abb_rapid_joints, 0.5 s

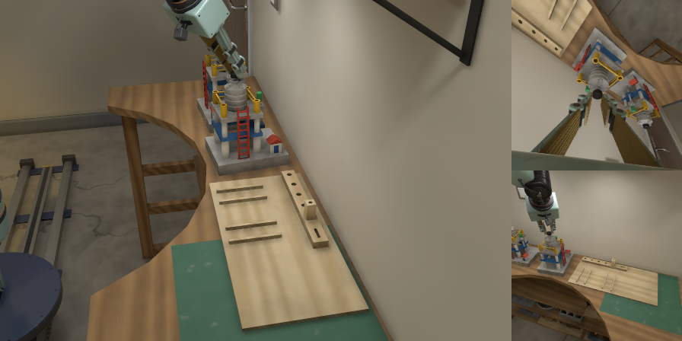R joints 21 26 104 48 41 -92, 849 -146 275, 46 34 -82, -59 81 0, 23. Torso joints 24. Camera 662 -1455 772, 16 84 -53, 98 -19 -1
MoveAbsJ [21.4,25.6,104.0,47.7,40.6,-92.0], vmax, fine, tool0;
g_MoveTo 23.5;
Set_torso [23.7];

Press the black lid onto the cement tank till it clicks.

MoveAbsJ [21.4,25.9,104.2,48.3,40.4,-92.7], vmax, fine, tool0;
g_MoveTo 12.6;
